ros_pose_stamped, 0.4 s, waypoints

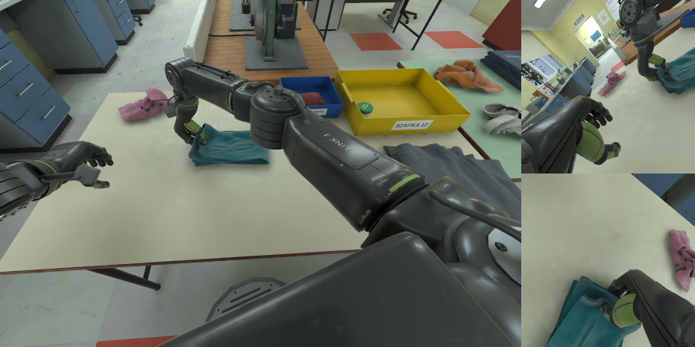R 601 -25 33, -24 -41 -88, 44 76 -48, 2, tips 16 42 122, 21 59 125, 4 58 124, -13 54 122, -27 57 109. L 493 211 124, 25 -5 -97, -95 17 -26, 40, tips 15 -19 124, 21 -74 126, 4 -74 125, -13 -75 122, -27 -76 109. Base. Head -22 54. Camera 91 -25 515, 54 -22 -81, -37 -93 0
right_pose: {position: {x: 0.6012, y: -0.0249, z: 0.0325}, orientation: {x: -0.250, y: -0.937, z: 0.236, w: 0.066}}
right_gripper: {position: 0.0022}
right_thumb: {thumb_x: 0.0162, thumb_y: 0.0417, thumb_z: 0.1223}
right_index: {index_x: 0.0209, index_y: 0.0594, index_z: 0.1251}
right_middle: {middle_x: 0.0037, middle_y: 0.0584, middle_z: 0.1241}
right_ring: {ring_x: -0.0126, ring_y: 0.0544, ring_z: 0.1220}
right_little: {little_x: -0.0272, little_y: 0.0568, little_z: 0.1087}
left_pose: {position: {x: 0.4935, y: 0.2108, z: 0.1236}, orientation: {x: -0.636, y: 0.760, z: -0.101, w: 0.082}}
left_gripper: {position: 0.0403}
left_thumb: {thumb_x: 0.0148, thumb_y: -0.0190, thumb_z: 0.1244}
left_index: {index_x: 0.0213, index_y: -0.0745, index_z: 0.1257}
left_middle: {middle_x: 0.0038, middle_y: -0.0742, middle_z: 0.1252}
left_ring: {ring_x: -0.0128, ring_y: -0.0747, ring_z: 0.1219}
left_little: {little_x: -0.0273, little_y: -0.0763, little_z: 0.1088}
base: {forward: 0.0000, left: 0.0000, turn_left: 0.000}
head: {pan: -0.383, tilt: 0.943}

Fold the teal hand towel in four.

right_pose: {position: {x: 0.6013, y: -0.0238, z: 0.0302}, orientation: {x: -0.250, y: -0.937, z: 0.236, w: 0.066}}
right_gripper: {position: 0.0000}
right_thumb: {thumb_x: 0.0173, thumb_y: 0.0532, thumb_z: 0.1175}
right_index: {index_x: 0.0202, index_y: 0.0504, index_z: 0.1219}
right_middle: {middle_x: 0.0039, middle_y: 0.0559, middle_z: 0.1233}
right_ring: {ring_x: -0.0126, ring_y: 0.0543, ring_z: 0.1220}
left_pose: {position: {x: 0.4936, y: 0.2108, z: 0.1235}, orientation: {x: -0.636, y: 0.760, z: -0.101, w: 0.083}}
left_gripper: {position: 0.0406}
left_thumb: {thumb_x: 0.0149, thumb_y: -0.0189, thumb_z: 0.1244}
left_index: {index_x: 0.0212, index_y: -0.0745, index_z: 0.1259}
left_middle: {middle_x: 0.0039, middle_y: -0.0747, middle_z: 0.1252}
left_ring: {ring_x: -0.0127, ring_y: -0.0746, ring_z: 0.1218}
left_little: {little_x: -0.0273, little_y: -0.0765, little_z: 0.1088}
head: {pan: -0.380, tilt: 0.942}
